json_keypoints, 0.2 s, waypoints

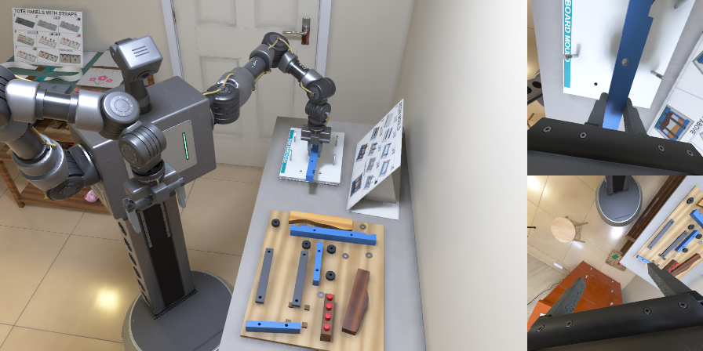R 364 -130 495, 0 0 -100, 0 100 0, 110. L 118 640 116, 0 0 -100, 78 63 0, 28. Base. Camera 1091 -396 1282, -58 46 -67, 63 77 -1
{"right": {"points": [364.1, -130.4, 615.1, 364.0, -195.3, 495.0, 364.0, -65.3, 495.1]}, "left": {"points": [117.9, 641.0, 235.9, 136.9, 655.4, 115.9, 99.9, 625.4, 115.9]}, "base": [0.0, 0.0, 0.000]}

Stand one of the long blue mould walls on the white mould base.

{"right": {"points": [364.0, -131.0, 614.8, 363.9, -195.9, 494.8, 363.9, -65.9, 494.9]}, "left": {"points": [52.4, 661.5, 233.6, 66.7, 673.5, 113.7, 39.0, 650.3, 113.6]}}
